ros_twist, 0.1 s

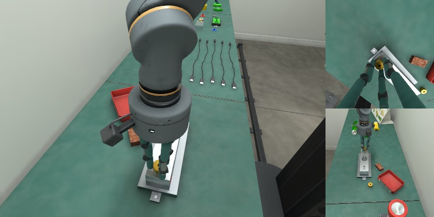R 527 336 87, 0 0 -100, 100 0 0, 28. Camera 472 563 462, 16 -73 -66, -97 -24 2

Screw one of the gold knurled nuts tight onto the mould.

twist: {linear: {x: 0.000, y: 0.000, z: 0.000}, angular: {x: -0.01, y: -0.02, z: -2.07}}
gripper: {position: 0.020}
